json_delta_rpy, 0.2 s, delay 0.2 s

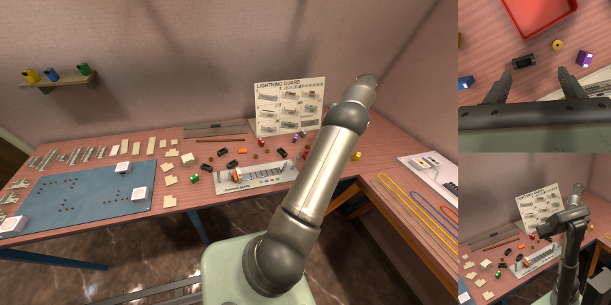R 489 -485 136, -1 11 -99, 39 92 10, 71. Base. Head -12 49. Camera 9 134 632, 65 -13 -75, -20 -98 0

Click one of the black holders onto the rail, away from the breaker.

{"arm": {"position": {"x": 0.3, "y": -2.4, "z": -20.1}, "rotation": {"roll": -1.7, "pitch": 0.0, "yaw": 2.9}}}
